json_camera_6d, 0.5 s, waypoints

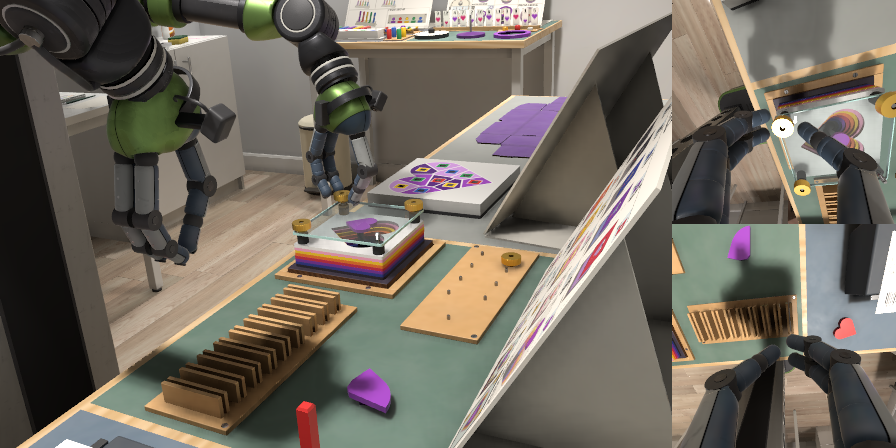R -141 16 669, 9 93 36, -49 35 -80, 7, tips 0 -13 145, 12 11 146, -12 11 146. L 10 -49 1056, 1 92 40, 65 30 -70, 30, tips 0 24 145, 12 -23 147, -12 -23 147. Base. Camera 414, -8 -93 -36
{"right": {"position": [-0.141, 0.016, 0.669], "rotation": [0.866, 0.107, -0.489, -0.493, 0.353, -0.796], "gripper": 0.007, "thumb": [0.000, -0.013, 0.145], "index": [0.012, 0.011, 0.146], "middle": [-0.012, 0.011, 0.146]}, "left": {"position": [0.010, -0.049, 1.056], "rotation": [0.759, -0.271, 0.592, 0.651, 0.297, -0.699], "gripper": 0.030, "thumb": [0.000, 0.024, 0.145], "index": [0.012, -0.023, 0.147], "middle": [-0.012, -0.023, 0.147]}, "base": [0.000, 0.000, 0.000]}

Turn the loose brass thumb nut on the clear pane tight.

{"right": {"position": [-0.141, 0.016, 0.669], "rotation": [0.866, 0.107, -0.489, -0.493, 0.353, -0.796], "gripper": 0.007, "thumb": [0.000, -0.012, 0.145], "index": [0.012, 0.010, 0.146], "middle": [-0.012, 0.010, 0.146]}, "left": {"position": [0.010, -0.049, 1.056], "rotation": [0.760, -0.274, 0.589, 0.650, 0.298, -0.699], "gripper": 0.002, "thumb": [0.000, 0.011, 0.143], "index": [0.012, -0.011, 0.145], "middle": [-0.012, -0.011, 0.145]}, "base": [0.000, 0.000, 0.000]}
